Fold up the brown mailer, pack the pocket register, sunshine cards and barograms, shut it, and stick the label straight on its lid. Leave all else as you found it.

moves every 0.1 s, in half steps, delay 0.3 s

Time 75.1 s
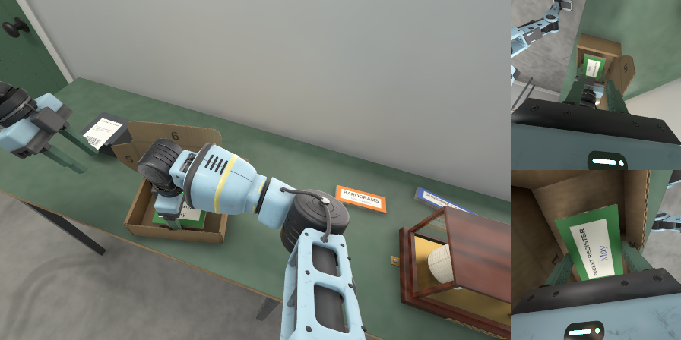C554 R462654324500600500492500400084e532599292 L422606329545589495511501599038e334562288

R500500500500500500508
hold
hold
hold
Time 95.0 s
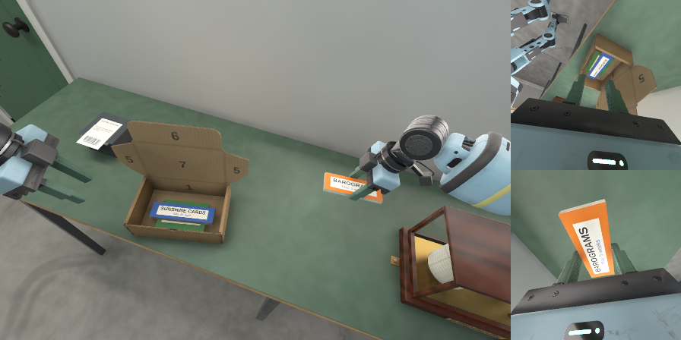C554 R571634333475597506477501403054e638582274 L425608314545589505487501599038e381564236

R369506469500492502500e415522552
R370506475500494500500e405518552
R369506481500494500500e395518547
R371508485e390518540
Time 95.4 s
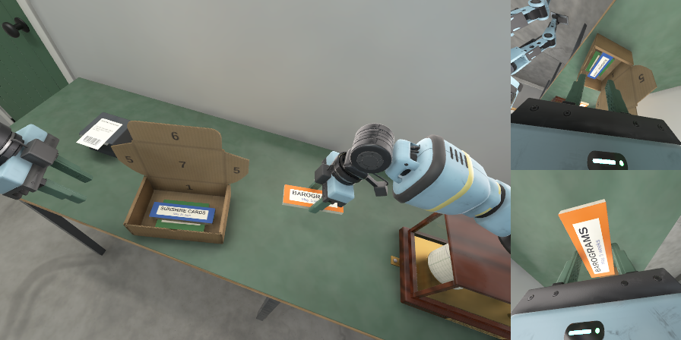C554 R543635324474597504485500401054e624589284 L425608314545589506487501599038e381564236

R374504494502496502500e387510532
R375506500
R374504504
R376504508500500500500
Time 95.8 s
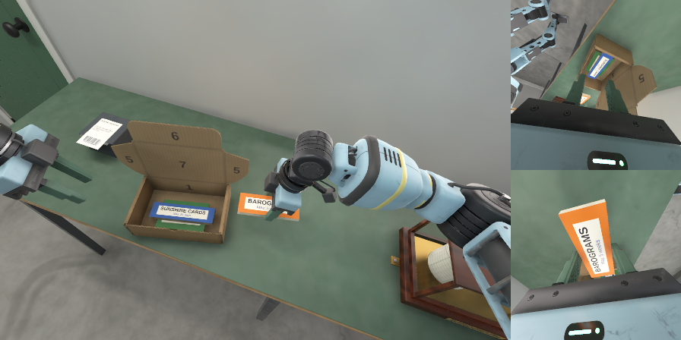C554 R519636320474597502489499401054e602593295 L425608314545589505487501599038e381564236

R377504513
R381504513
R392504512
R418502512
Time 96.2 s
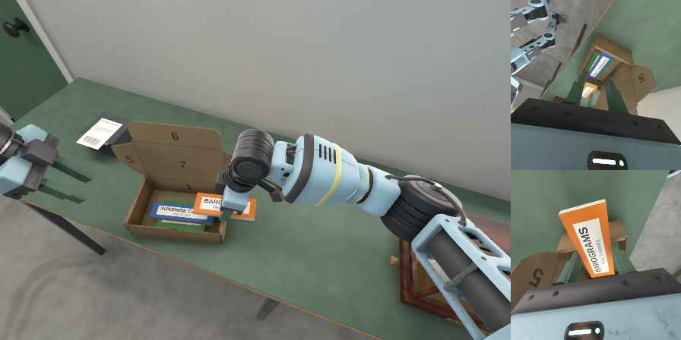C554 R492637320474597502490500400054e576593299 L425608314545589506487501599038e381564236

R446502509
R473500507
R488500502
hold
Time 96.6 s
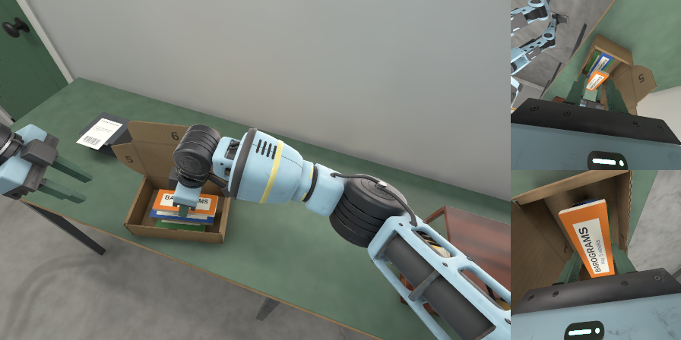C554 R467638323474597502490499400054e552591296 L425608314545589506487501599038e381564236

hold
hold
R500522502500498500500
R502546502
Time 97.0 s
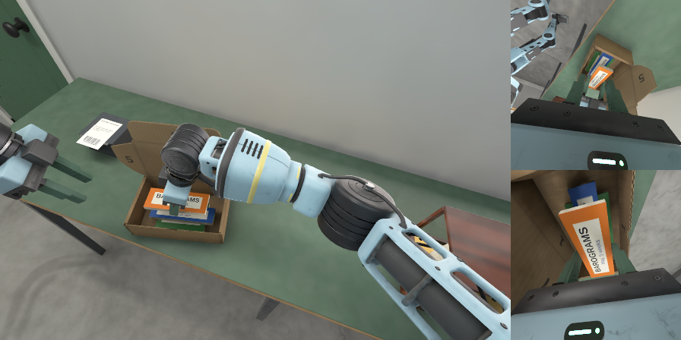C554 R462639324474596502490500401054e548590295 L425608314545589506487501599038e381564236

R500554500e497518494
R502548500
R500538500
R500528500
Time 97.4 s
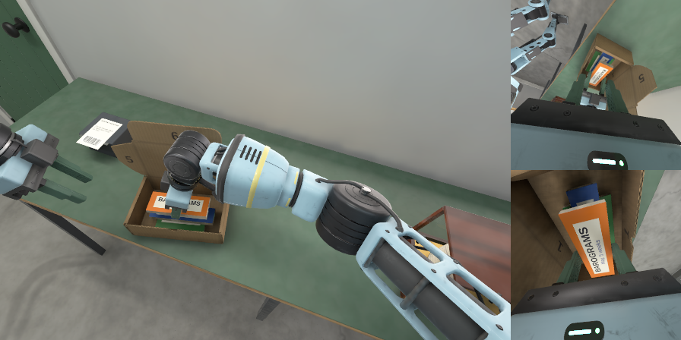C554 R462645324474597502491500400054e547592294 L425608314545589505487501599038e381564236

R500514500
R502506500500500498510
R500502500500500500509
R500500500
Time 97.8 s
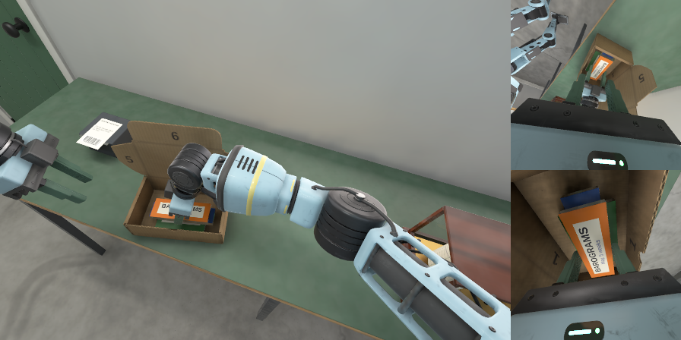C554 R462652324474597502491500400054e547595292 L425608314545589506487500599038e381564236

hold
hold
hold
R502466500
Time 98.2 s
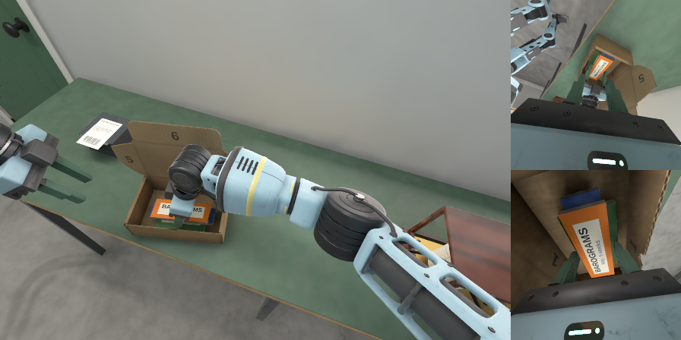C554 R462653324474597502491500400063e547595292 L425608314545589506487501599038e381564236

R508428499500498500500
R531398498500496502500
R553390493499494506500
R578392492499492508500e598470535
R594398488499488510478e609472528
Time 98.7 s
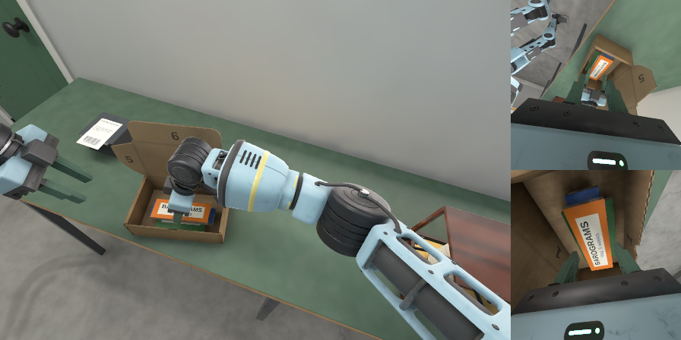C554 R462648324474596502491500400063e549592294 L425608314545589505487501599038e381564236

R602400487498488512500e613476518
R602400487498488512500
R602404487499488510500
R600404489499488510500
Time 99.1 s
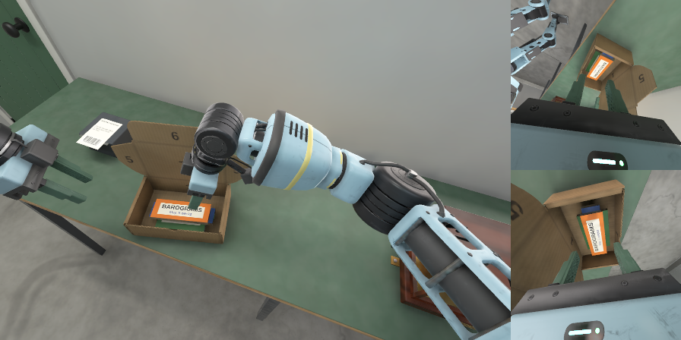C554 R475625322469595501496500400063e567586301 L425608314545589505487501599038e381564236

R601404499499488510500
R599412517497488510500
R580436553497490508500
R556464582499494506500
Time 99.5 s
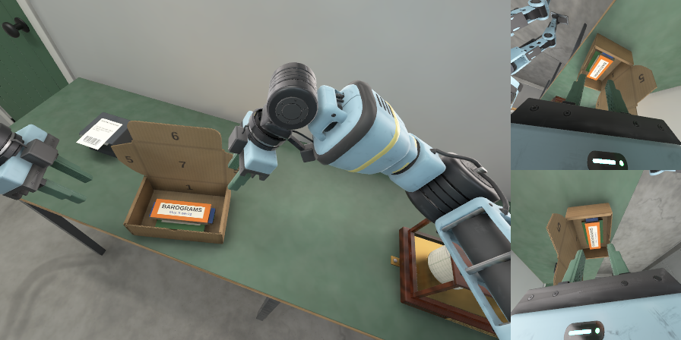C554 R499601319460592498506501400041e589581301 L425608314545589506487501599038e381564236

R530490580500496502500
R512500562
R504504533
R503502510
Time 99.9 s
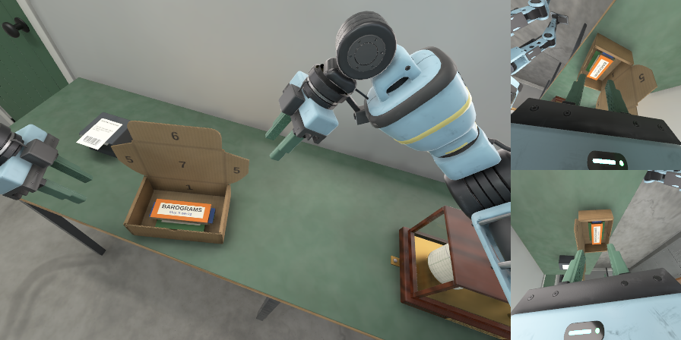C554 R516587329455589494513500401041e600576300 L425608314545589506487500599038e381564236

hold
hold
hold
B501503499
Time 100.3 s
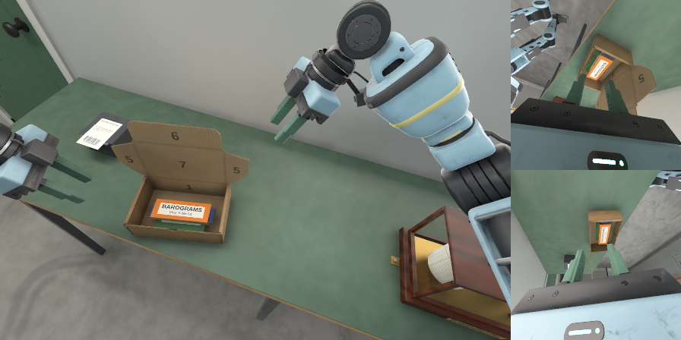C554 R518587337455589494514500401041e598575301 L425608314545589506487501599038e381564236

B502507497
B503511494
B504516492
B505521489
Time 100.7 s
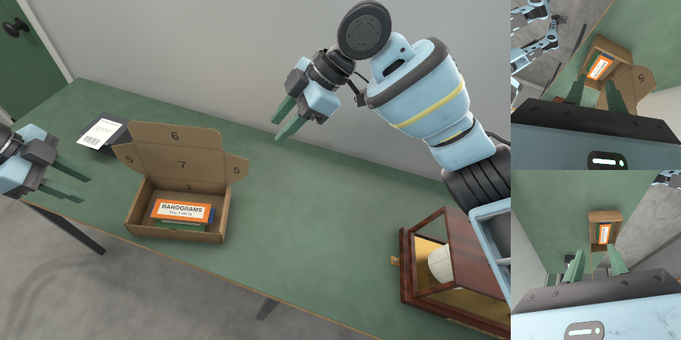C554 R518587337455589494513500401041e598575300 L424608314545589505487500599038e381564237

B506525487
B507528486
B508531485
R498500502 B509534483
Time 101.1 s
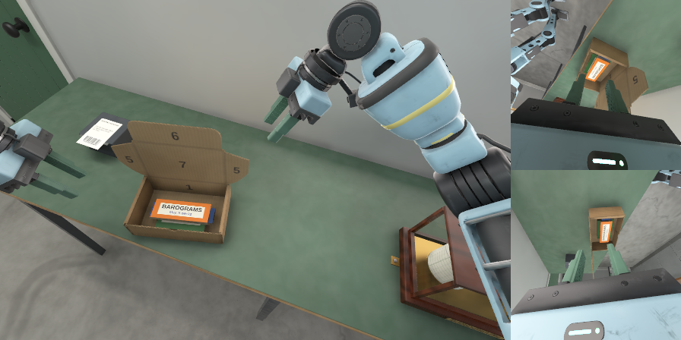C554 R514587338455589495510500401041e593575299 L420608317545589504490500599038e375564240

B510536482
B510537481
B510537481
B510537481
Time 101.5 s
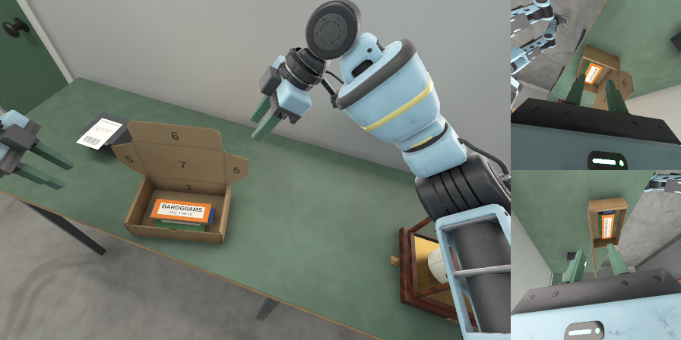C554 R506587338455589498506500400041e584575296 L411608322545589502494500600038e363564247

B510537481
B509536482
B509535483
B508532484
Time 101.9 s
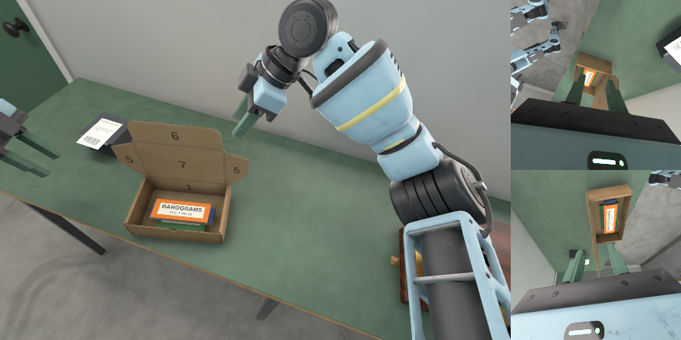C554 R497587340455589500500500400041e573574293 L401608329545589499500500600038e349564257

B507529485
B506525487
B506522489
B505518491
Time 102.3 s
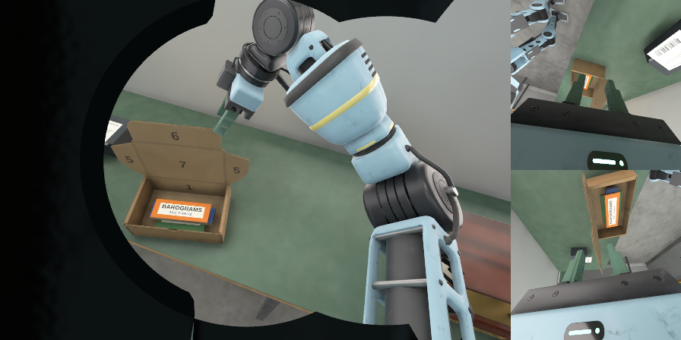C554 R489587341455589502495500400041e562574291 L392608335545589497505501600038e337564266

B503513493
B502508496
hold
hold
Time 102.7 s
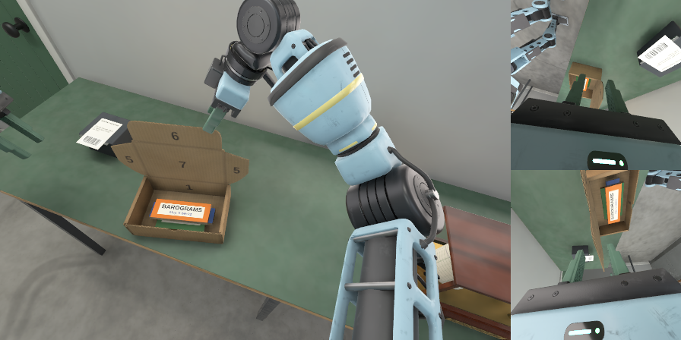C554 R484587343455589504492500400041e555574289 L387608340545589496508501600038e329564273

hold
hold
hold
L525496490
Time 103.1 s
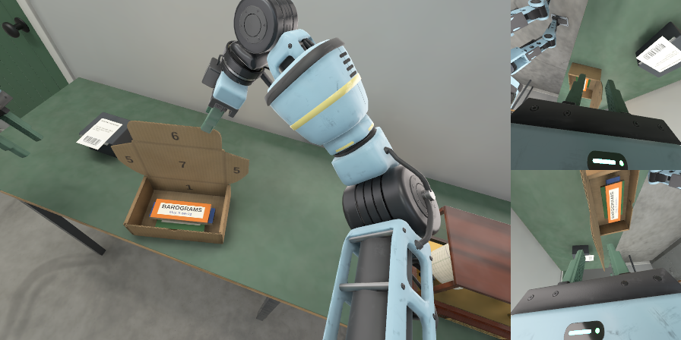C554 R483587343455589504491500400041e553574289 L387608340545589496509501600038e327564274

L556492479
L586486470500502500500
L601484466
L615486479500502500500e540486538
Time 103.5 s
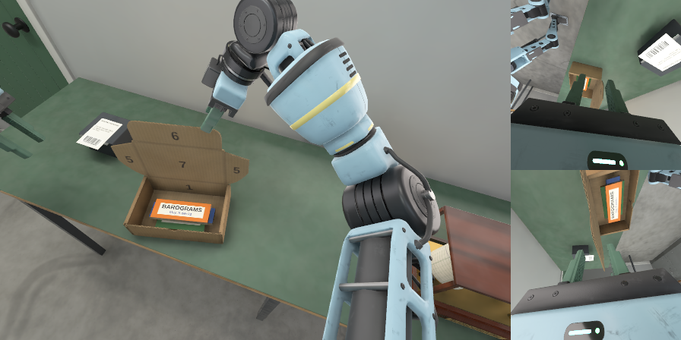C554 R483587343455589504491500400041e553574289 L390608338545589495509501600038e328564274

L613490502e559486551
L588496538500502500500e569494554
L556502565e571500548
L526508564e554504535
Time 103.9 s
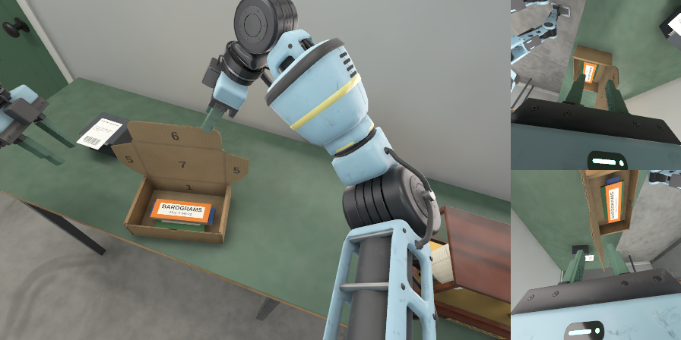C554 R483588343455589504491500400041e553575289 L413605333545589495510500599038e333563280

L508506547502500500500e534502521
L501504528
L501500514
hold
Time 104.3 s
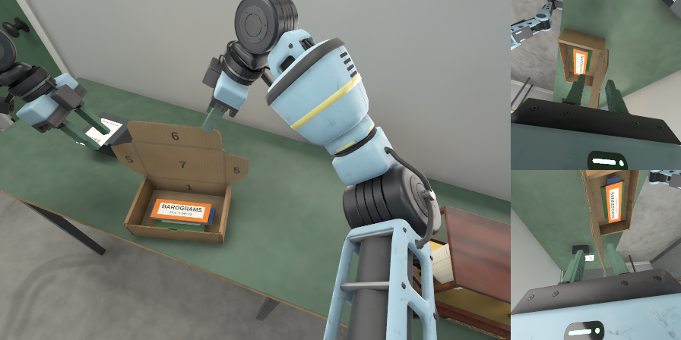C554 R483587343455589504491500400041e553574289 L423605344545589494511501599038e347562290

hold
L498500500
hold
hold
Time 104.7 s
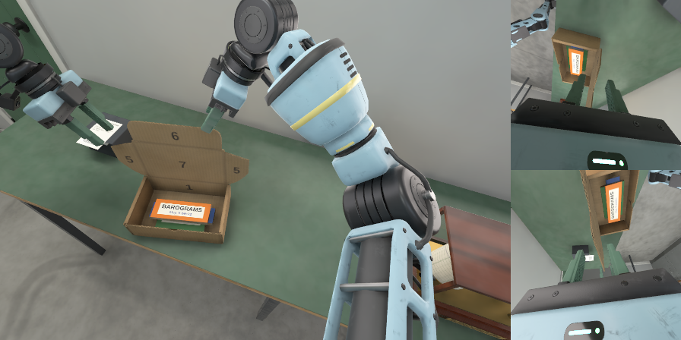C554 R483587343455589504491500400041e553574289 L424606348545589495511500599038e350562291

hold
R490520499 L516526501498500500500
R480540500498500500500 L530552501
R476552500 L534562501496500500500
R476548500498498500500 L530548501
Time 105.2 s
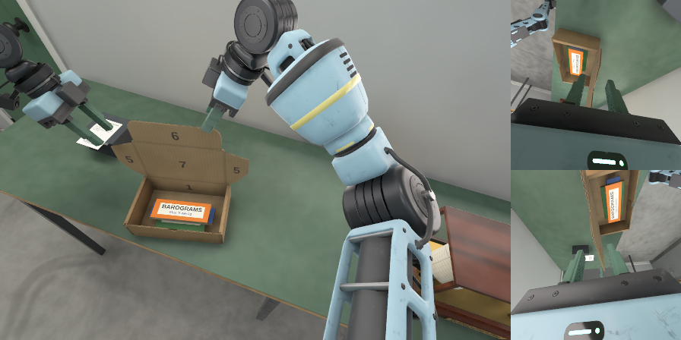C554 R483587343455589504491500400041e553574289 L423606348545589495511500599038e350562291

R478542498 L518528498
R482534498
R490520499 L500500500
hold
